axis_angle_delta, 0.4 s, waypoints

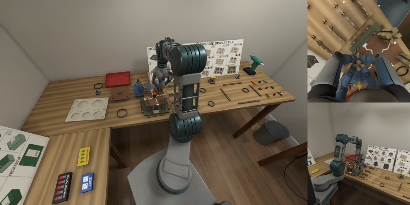R 547 -209 141, 0 0 -100, 30 95 0, 20, tips 0 -20 156, 20 0 157, 0 20 157, -20 0 157. Base. Camera 9 127 706, 57 -30 -76, -46 -89 0

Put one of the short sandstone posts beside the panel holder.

position: 0.0 -2.2 2.1; rotation: 0.88 -0.47 -0.01 0.5; gripper: 0.6; thumb: 0.0 0.8 -0.3; index: -1.2 0.0 -0.5; middle: 0.0 -1.1 -0.5; ring: 1.3 0.0 -0.6
